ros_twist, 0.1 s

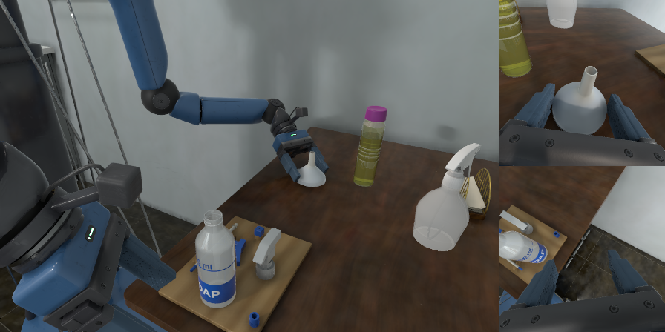R 532 -219 164, 43 37 -82, 65 -76 0, 76. L 492 360 31, 74 -48 -47, -55 -84 0, 79. Base. Camera 721 -364 444, -44 77 -47, 87 49 0

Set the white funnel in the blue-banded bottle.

right_twist: {linear: {x: 0.000, y: 0.000, z: 0.000}, angular: {x: 0.00, y: 0.00, z: 0.00}}
right_gripper: {position: 0.076}
left_twist: {linear: {x: -0.005, y: -0.047, z: 0.157}, angular: {x: 0.18, y: -0.30, z: -0.27}}
left_gripper: {position: 0.076}
cmd_vel: {linear: {x: 0.000, y: 0.000}, angular: {z: 0.00}}
